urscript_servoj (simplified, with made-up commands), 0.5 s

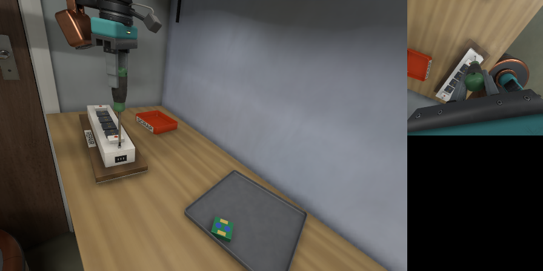R joints -5 -6 94 0 91 -148, 593 49 268, 0 -1 -100, -46 -89 1, 33. Camera 584 -435 389, 43 78 -45, 90 -39 19
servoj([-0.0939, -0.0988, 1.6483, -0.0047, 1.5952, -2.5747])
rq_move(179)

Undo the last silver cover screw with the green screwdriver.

servoj([-0.1266, -0.0978, 1.5930, -0.0023, 1.6424, -2.2859])
rq_move(254)
